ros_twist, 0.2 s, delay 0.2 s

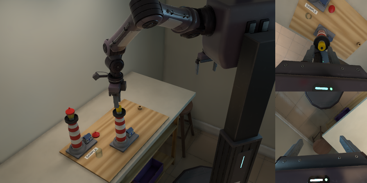R 369 -70 214, 0 0 -100, 0 100 0, 110. L 124 543 288, 0 0 -100, 91 -41 0, 39. Base. Camera -857 731 1021, 79 -23 -56, -30 -95 -2

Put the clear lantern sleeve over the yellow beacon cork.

right_twist: {linear: {x: 0.000, y: 0.000, z: 0.000}, angular: {x: 0.00, y: 0.00, z: 0.00}}
right_gripper: {position: 0.110}
left_twist: {linear: {x: -0.040, y: 0.122, z: -0.002}, angular: {x: 0.00, y: 0.00, z: -0.60}}
left_gripper: {position: 0.052}
cmd_vel: {linear: {x: 0.000, y: 0.000}, angular: {z: 0.00}}
